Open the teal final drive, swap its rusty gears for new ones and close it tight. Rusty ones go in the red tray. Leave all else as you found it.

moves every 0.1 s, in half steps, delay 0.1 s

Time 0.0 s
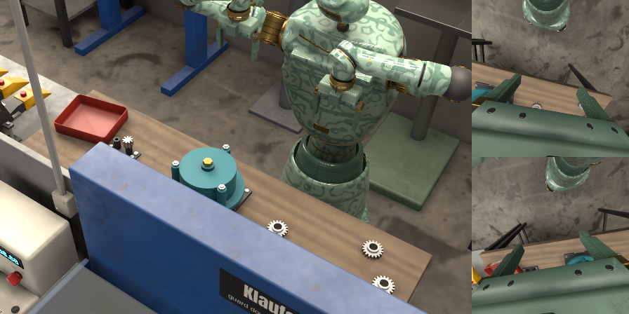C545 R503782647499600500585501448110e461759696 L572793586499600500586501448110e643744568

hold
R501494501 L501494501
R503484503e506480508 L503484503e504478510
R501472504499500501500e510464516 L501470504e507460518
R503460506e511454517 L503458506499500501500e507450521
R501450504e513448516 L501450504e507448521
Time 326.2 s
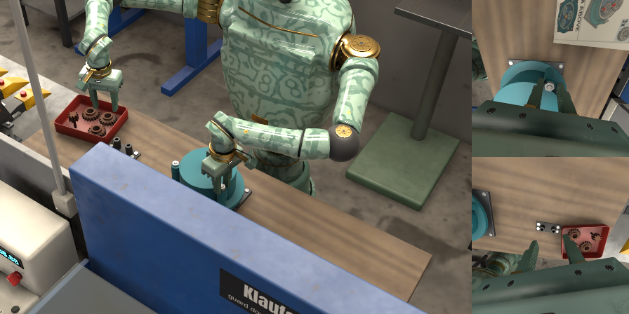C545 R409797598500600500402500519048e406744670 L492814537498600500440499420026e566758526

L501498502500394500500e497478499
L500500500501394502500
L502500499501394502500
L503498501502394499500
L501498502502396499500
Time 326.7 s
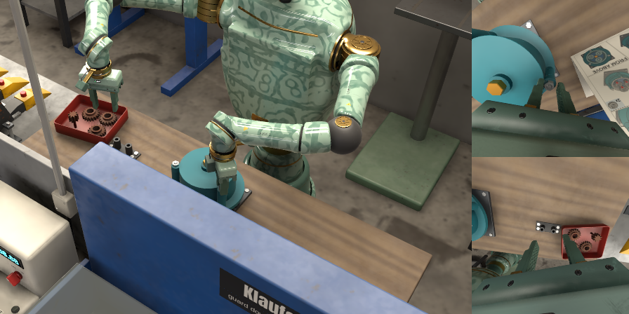C545 R409797598500600500402500519048e406744670 L493814537498600500536501407026e565751526

L500498500500394500500
L500498500500394500500
L501498502500394500500
L501498502500402500500
L501498502500440500500
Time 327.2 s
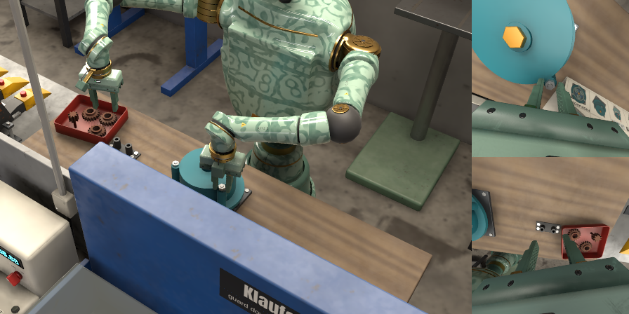C545 R409797598500600500402500519048e406744670 L492814537499600500598501479026e564743527

L500498500500480500500
hold
L500500500501500502474
L501500502
hold
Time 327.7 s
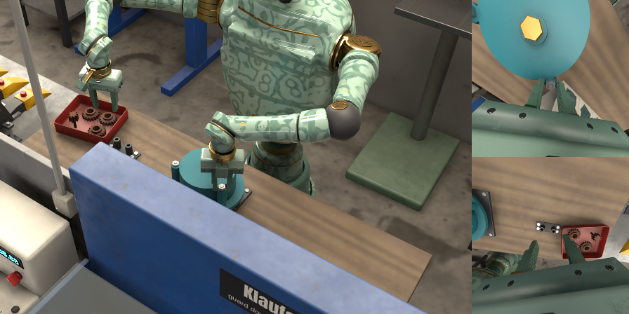C545 R409797598500600500402500519048e406744670 L492814537498600501600502497017e563741527

hold
hold
hold
L503498501500544500500
L503498501500590500500
L503498501500606500500
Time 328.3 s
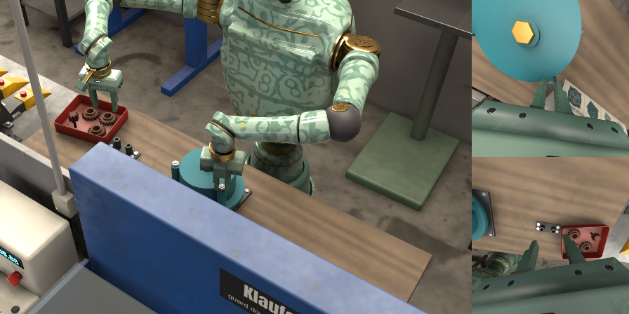C545 R408797598500600500402500519048e406744670 L492814537498600501597502474016e564742527

L503500501498606501500
L503500501498606501500
L503500501500606500500
L504500499499606498500
L503500498500606500500
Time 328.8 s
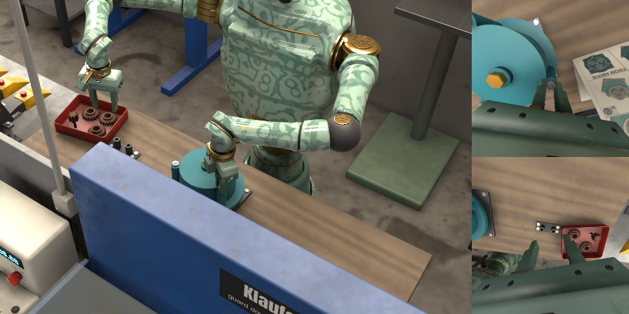C545 R408797598500600500402500519048e406744670 L492814538498600501530502405016e565750526

L503500498498608501500
L505500497498608501500e506534501
L505500497497606499500
L504500495497606499500
L504500495497606499500
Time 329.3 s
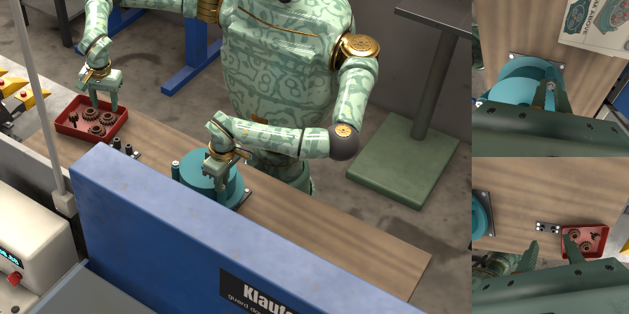C545 R408797598500600500402500519048e406744670 L492814538498600502435500424016e566758526

L504500495498606501500
L503500493498606501500
L501500494498606501500
L501500494498606501500e497532507
L500500493497606502500
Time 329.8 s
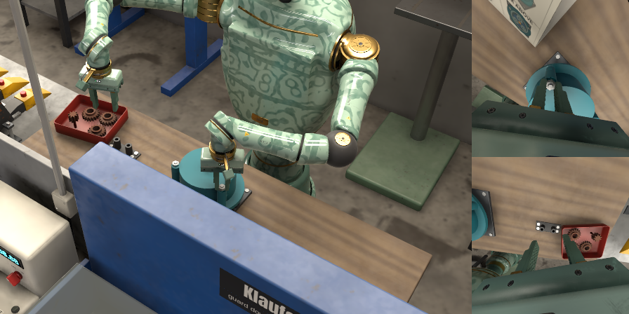C545 R409797598500600500402500519048e406744670 L493814538499600502401499514016e565765527

L500500493497606502500
L498500494497606502500
L498500494498606501500
L497500495498608501500e494534513
L497500495498608501500
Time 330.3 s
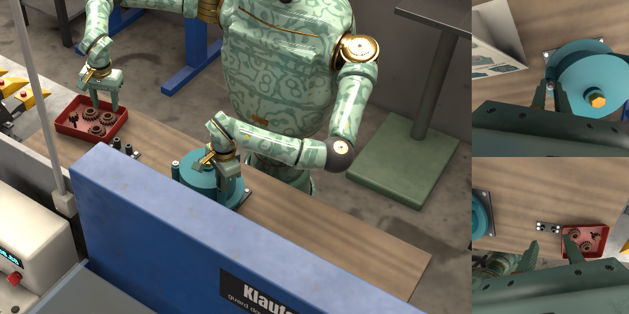C545 R409797598500600500402500519048e406744670 L493814538500600502458498591016e564772530

L497500495499606503500
L495500496499606503500
L495500496499598503510
L496500498498562501500
hold
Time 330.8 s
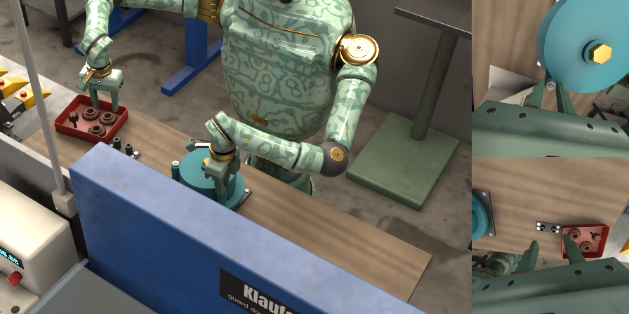C545 R409797598500600500402500519048e406744670 L493814537500600501549499587026e563779533

hold
L501498502499492503500
L503498501501456502500e503496498
L502500499500416500500
L500500500500396500500
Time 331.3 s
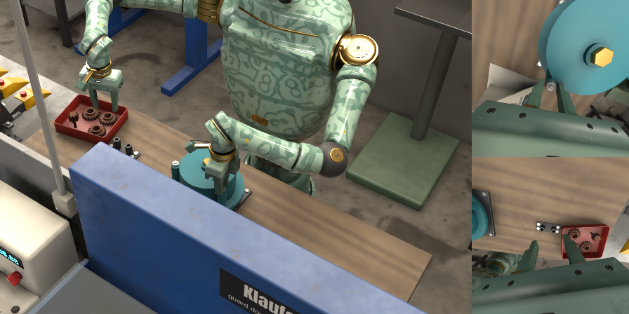C545 R409797598500600500402500519048e406744670 L493814537499600501532499595026e563780533

L501498502500394500500
L501498502500394500500e507474488
L501498502501394502500
L501498502501394502500
L502498499500394500500
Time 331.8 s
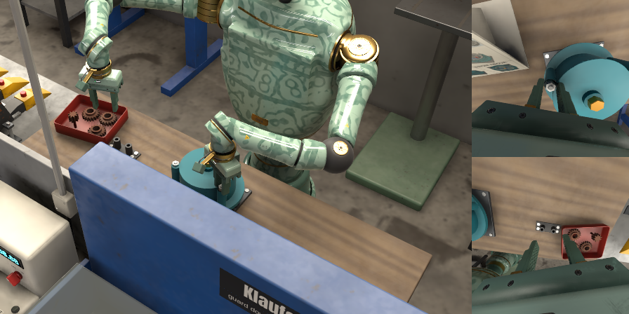C545 R409797598500600500402500519048e406744670 L492814537498600501437498578026e564772530

L502498499500394500500e503476493
L501498502500394500500
L501500502502394499500
L500498500501394502500
L500498500500394500500
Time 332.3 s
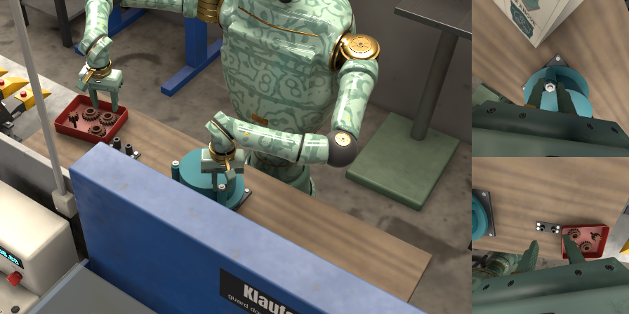C545 R409797598500600500402500519048e406743670 L492814537499600501401499488026e565765527

L501500502502394499500
L501500502500394500500e501480497
L503498501500394500500
L503498501500394500500
L500498500500394500500
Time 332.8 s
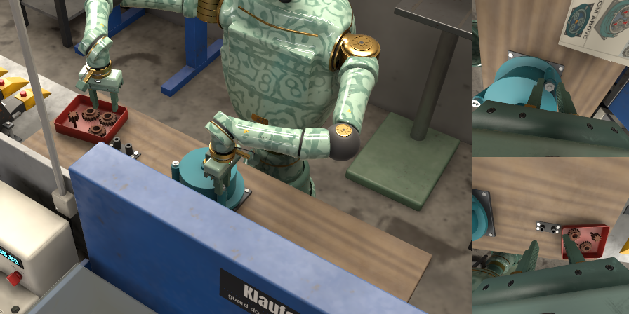C545 R409797598500600500402500519048e406743670 L493814537498600500457500410026e566757526

L498498501501394502500
L501498502501394502500
L503498501502396499500
L500498500502396499500
L500498500500394500500
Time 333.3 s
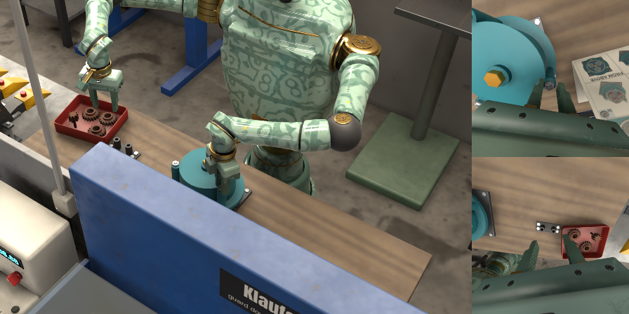C545 R409797598500600500402500519048e406743670 L492814537499600501553501415026e565749526

L501498502500394500500
L501498502500394500500e497478502
L501500502500402500500
L501500502500438500500
L500498500
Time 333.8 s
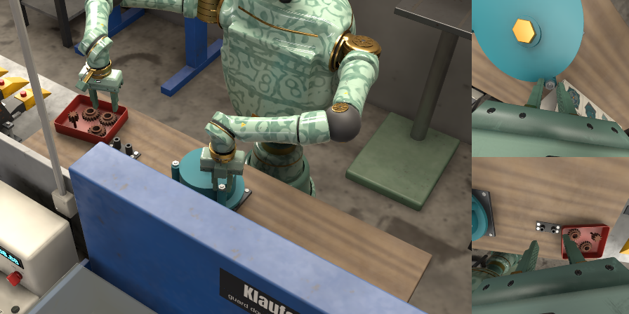C545 R409797598500600500402500519048e406744670 L492814537499600500600501493026e564742527

hold
L501500502500500500474
hold
hold
L502498499
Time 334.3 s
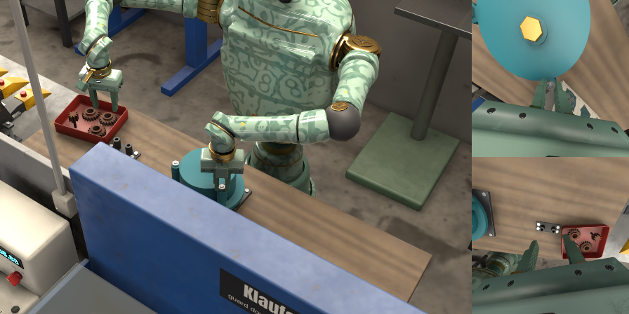C545 R409797598500600500402500519048e406744670 L492814537499600500600501497016e563741527

L502498499500508500500
L502498499500546500500
L502498499500586500500
L502498499500604500500
L502498499500608500500
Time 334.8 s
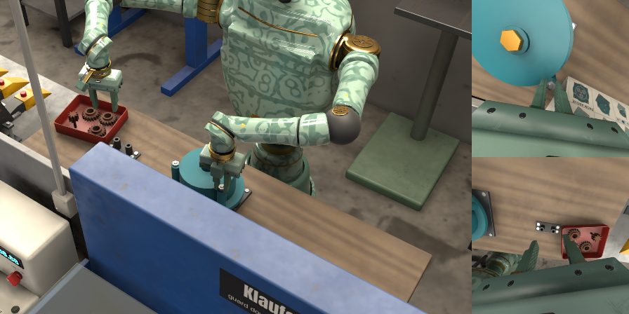C545 R408797598500600500402500519048e406744670 L492814538499600501589501455016e564744526

L502498499500606500500
L502498499500606500500
L503498498500608500500
L503500498500608500500
L503500498498606501500
